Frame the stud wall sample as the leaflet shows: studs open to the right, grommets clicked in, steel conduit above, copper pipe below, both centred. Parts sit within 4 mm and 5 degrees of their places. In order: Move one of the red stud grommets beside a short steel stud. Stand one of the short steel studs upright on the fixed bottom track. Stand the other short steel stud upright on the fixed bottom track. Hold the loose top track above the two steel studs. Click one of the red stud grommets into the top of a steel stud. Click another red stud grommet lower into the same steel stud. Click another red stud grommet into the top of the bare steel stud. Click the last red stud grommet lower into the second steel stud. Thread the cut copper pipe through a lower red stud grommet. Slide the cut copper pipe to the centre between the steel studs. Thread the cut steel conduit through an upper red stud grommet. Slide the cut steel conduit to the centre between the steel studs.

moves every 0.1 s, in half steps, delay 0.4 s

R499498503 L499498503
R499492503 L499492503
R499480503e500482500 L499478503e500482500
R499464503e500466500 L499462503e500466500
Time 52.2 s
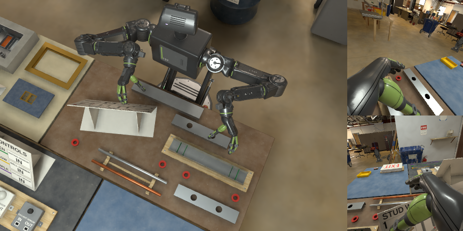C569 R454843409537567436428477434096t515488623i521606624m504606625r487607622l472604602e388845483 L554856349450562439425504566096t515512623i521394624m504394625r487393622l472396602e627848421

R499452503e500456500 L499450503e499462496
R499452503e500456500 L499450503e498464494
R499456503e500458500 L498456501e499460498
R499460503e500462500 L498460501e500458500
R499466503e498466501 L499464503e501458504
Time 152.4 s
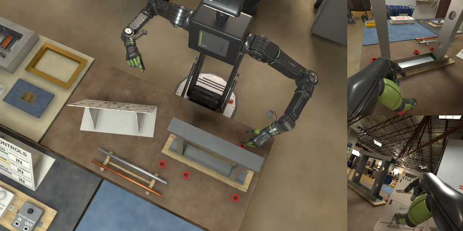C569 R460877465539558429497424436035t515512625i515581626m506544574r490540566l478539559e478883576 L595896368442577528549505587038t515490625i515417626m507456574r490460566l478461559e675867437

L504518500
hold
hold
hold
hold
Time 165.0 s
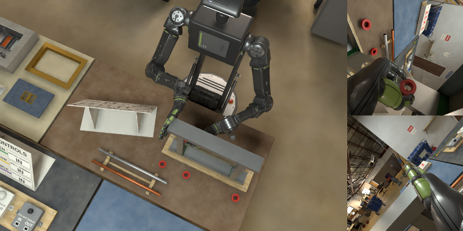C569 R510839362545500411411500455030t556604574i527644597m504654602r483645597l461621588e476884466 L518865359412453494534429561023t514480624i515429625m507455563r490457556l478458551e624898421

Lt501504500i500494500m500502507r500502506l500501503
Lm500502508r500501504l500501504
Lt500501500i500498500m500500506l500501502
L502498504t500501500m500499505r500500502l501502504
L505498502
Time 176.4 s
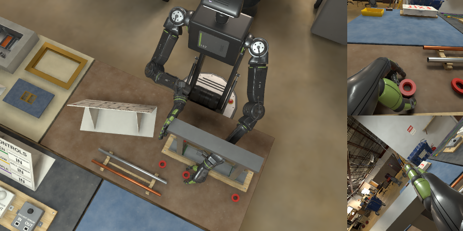C569 R510839362545500411411500455030t556604574i527644597m504654602r483645597l461621588e476884466 L517924328438578514521500598035t515487624i515419626m506457574r490460566l479461559e604876400

Lt500496500i500506500
Lt500496500i500507500
Lt500497500i500505499
Lt501493499i501508498m500500498r500500498l500499498
Lt501488498i502512497m500500497r500500497l501500497
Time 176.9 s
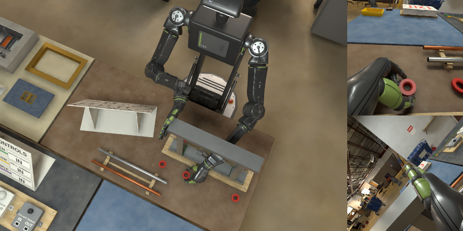C569 R510839362545500411411500455030t556604574i527644597m504654602r483645597l461621588e476884466 L517924328438578514521500598026t515482624i515427626m506457574r490460566l479461559e604876400

Lm500500497l501499497
Lt501486497i501512497m500500497r500500497l501499497
Lt500490498i500509498m500500497r500500497
Lt500494499i500506499m500500497l500500498
Lm500500497r500499497l500500498
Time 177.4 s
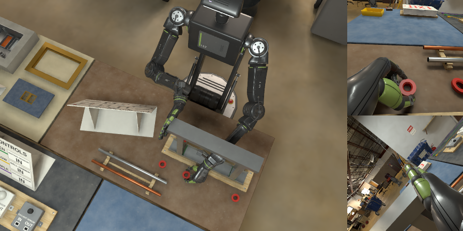C569 R510839362545500411411500455030t556604574i527644597m504654602r483645597l461621588e476884466 L517924328438578514521500598024t515481625i516430625m506457571r490460563l479461557e604876400

Lt500497500i500503500m500500499r500500499l500500499
Lt500499500i500501500m500500502r500500501l500500501
Lt500502500i500498500m500500502
Lt500504500i500496500
Lt500506500i500492500m500500502r500500502l501500502
Lt500504500m500500503l500500502
Lt500501500i500496500m500500504r500500503
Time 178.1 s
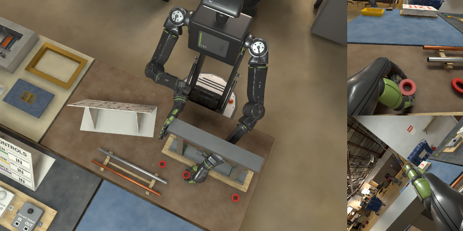C569 R510839362545500411411500455030t556604574i527644597m504654602r483645597l461621588e476884466 L517924328438578514521500598025t515482624i514428626m506457568r490460560l479460555e604876400

Ll500500502
Lm500500502r500500502
L502494504r500500502
Ll500500501
hold
Lt501495500i501506500l500501501
